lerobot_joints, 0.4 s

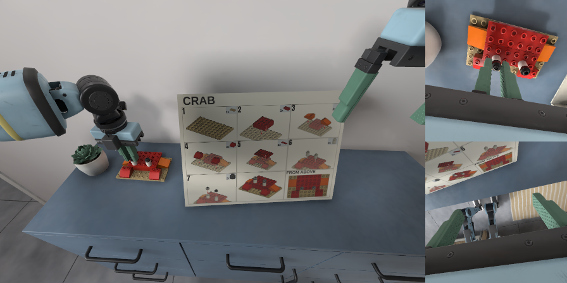R joints 155 48 -84 104 -63 111 -118, 458 -242 306, 0 0 -100, 0 -100 0, 110. L joints 138 48 -105 97 96 -82 46, 559 273 67, 1 0 -100, -3 -100 0, 15. Torso joints 253. Base. Camera 242 4 438, 73 4 -68, 5 -100 0
{"right_j1.pos": 155.4, "right_j2.pos": 47.9, "right_j3.pos": -84.0, "right_j4.pos": 103.9, "right_j5.pos": -62.9, "right_j6.pos": 111.0, "right_j7.pos": -117.8, "right_grip.pos": 100, "left_j1.pos": 137.5, "left_j2.pos": 48.1, "left_j3.pos": -104.7, "left_j4.pos": 97.5, "left_j5.pos": 96.4, "left_j6.pos": -82.4, "left_j7.pos": 46.1, "left_grip.pos": 13, "t1.pos": 253.1, "forward.pos": 0.0, "left.pos": 0.0, "turn_left.pos": 0.0}

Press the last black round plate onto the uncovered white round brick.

{"right_j1.pos": 155.4, "right_j2.pos": 47.8, "right_j3.pos": -84.0, "right_j4.pos": 103.8, "right_j5.pos": -63.0, "right_j6.pos": 111.0, "right_j7.pos": -117.9, "right_grip.pos": 100, "left_j1.pos": 136.8, "left_j2.pos": 48.0, "left_j3.pos": -104.9, "left_j4.pos": 97.3, "left_j5.pos": 95.9, "left_j6.pos": -81.8, "left_j7.pos": 46.1, "left_grip.pos": 0, "t1.pos": 253.0, "forward.pos": 0.0, "left.pos": 0.0, "turn_left.pos": 0.0}
